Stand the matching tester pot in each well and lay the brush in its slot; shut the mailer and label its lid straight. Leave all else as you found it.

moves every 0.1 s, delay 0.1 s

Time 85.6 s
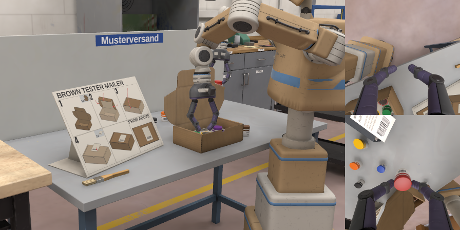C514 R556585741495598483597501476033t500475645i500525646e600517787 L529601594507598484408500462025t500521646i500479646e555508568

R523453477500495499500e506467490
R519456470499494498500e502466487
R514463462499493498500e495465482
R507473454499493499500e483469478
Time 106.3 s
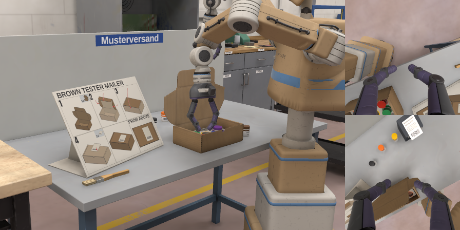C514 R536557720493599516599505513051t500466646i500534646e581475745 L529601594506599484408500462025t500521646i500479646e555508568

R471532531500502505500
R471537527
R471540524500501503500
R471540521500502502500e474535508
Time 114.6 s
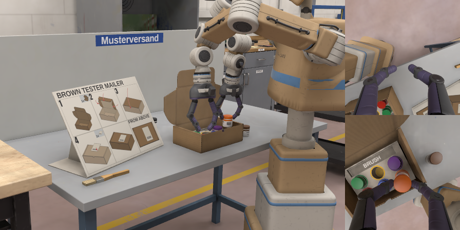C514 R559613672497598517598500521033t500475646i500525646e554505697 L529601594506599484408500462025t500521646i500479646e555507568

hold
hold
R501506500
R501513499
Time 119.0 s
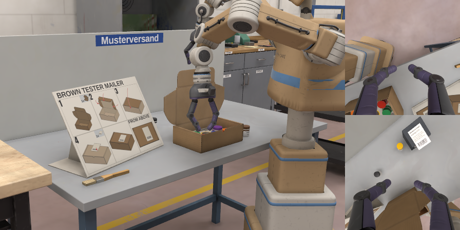C514 R528566733489598518599510509051t500466646i500534647e578481751 L529601594506599484408500462025t500521646i500479646e555508568

R491540538499508503500e493530526
R491540536498508501500e492531521
R489540535499509500500e488535517
R488540535499511498500e484537511
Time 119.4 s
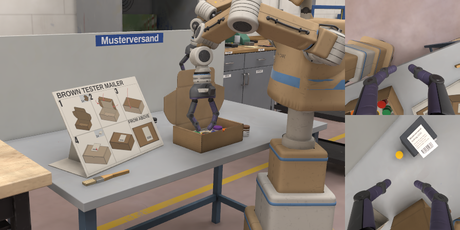C514 R523584749489598516599512496051t500466646i500534647e575494763 L529601594506599484408500462025t500521646i500479646e555508568

R487541533500512496500e480537503
R486542531500512495500e475536494
R485540527501512494500e472535485
R487536523501512494500e471536479
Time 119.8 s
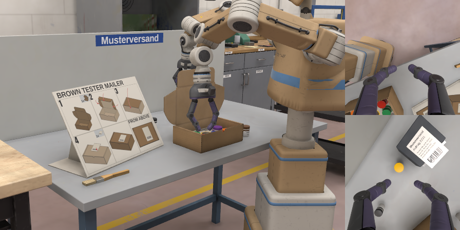C514 R516602763499599516598504479051t500466646i500534647e567509764 L529601594506599484408500462025t500521646i500479646e555507568

R493529514501508497500
R497522507501503499500
R500511503
R501503500
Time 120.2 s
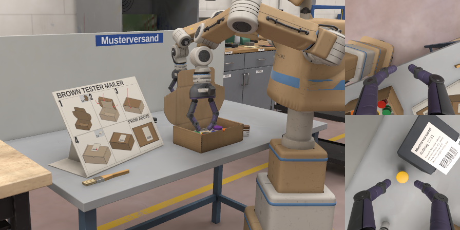C514 R513614769506599516595499470051t500466646i500534647e559521758 L529601594506599484408500462025t500521646i500479646e555507568

hold
hold
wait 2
R502498498
hold
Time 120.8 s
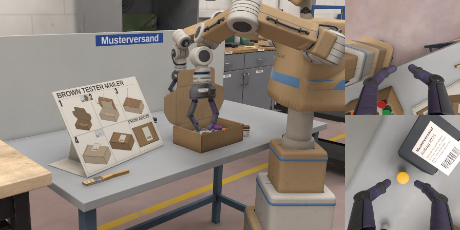C514 R513615769505599516595500470051t500466646i500534647e558521758 L529601594506599484408500462025t500521646i500479646e555508568

R502498498
hold
hold
R503507499
R503517499e496517498
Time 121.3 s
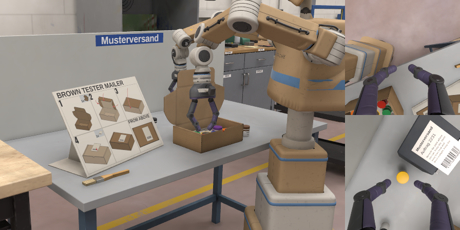C514 R513615769505599516595500470051t500466646i500534647e559521758 L529601594506599484408500462025t500521646i500479646e555508568

R502521499e496523497
R502521499
R502519499
R502515498
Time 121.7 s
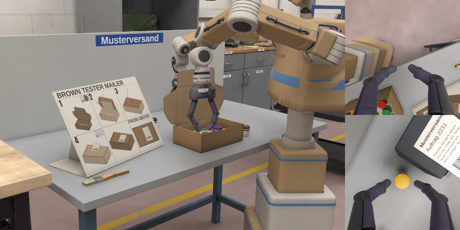C514 R513625769506598516595499470051t500466646i500534647e558529758 L529601595506599484408500462025t500521646i500479646e555508568

R502507498e498513497
R501501499e498507497
Re499504497
Rt500505500i500495500
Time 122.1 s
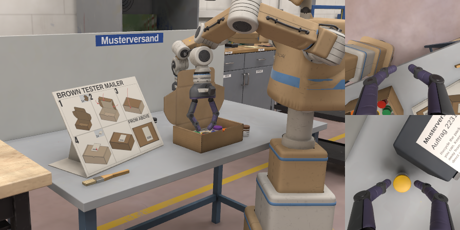C514 R513628769505599516595500470051t500466646i500534647e557533758 L529601594506599484408500462025t500521646i500479646e555507568

hold
Ri500495500
Rt500505500i500495500
Ri500495500
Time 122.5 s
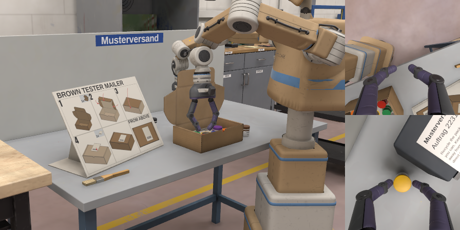C514 R513628769505599516595500470042t500471646i500529647e557533758 L529601594506599484408500462025t500521646i500479646e555507568

Rt500505500i500495500
Rt500501500i500499500
Rt500506498i500491497
Rt500511496i500482494
Rt500515495i500477492
